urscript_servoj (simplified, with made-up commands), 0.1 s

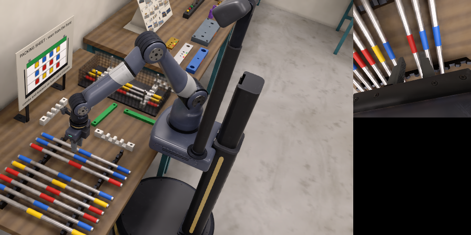R joints -49 49 78 0 53 50, 390 387 945, 0 0 -100, 0 -100 0, 31. Torso joints 573. Base. Camera -166 1386 2137, 14 -76 -64, -91 -35 21
servoj([-0.8632, 0.8481, 1.3548, 0.0020, 0.9335, 0.8660])
rq_move(184)
set_torso([0.573])
set_base([0.000, 0.000, 0.0000])

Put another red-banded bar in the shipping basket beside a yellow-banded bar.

servoj([-0.8637, 0.9255, 1.3606, 0.0018, 0.8513, 0.8578])
set_base([0.000, 0.000, 0.0003])
